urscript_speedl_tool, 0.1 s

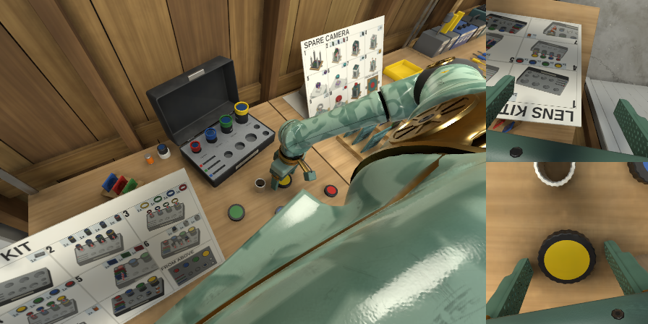R 134 628 374, 0 100 0, -72 0 -70, 79. L -414 316 -13, 0 100 -1, -91 -1 -42, 110. Base. Head -42 55. Camera 1443, 0 82 57, 100 0 0

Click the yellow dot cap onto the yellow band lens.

speedl(in_tool([-0.001, 0.002, -0.003, 0.00, 0.00, 0.00]), a=5) # right
rq_move(164) # right
speedl(in_tool([0.000, 0.000, 0.000, 0.00, 0.00, 0.00]), a=5) # left
rq_move(0) # left
set_base([0.000, 0.000, 0.00])
set_head([0.00, 0.00])
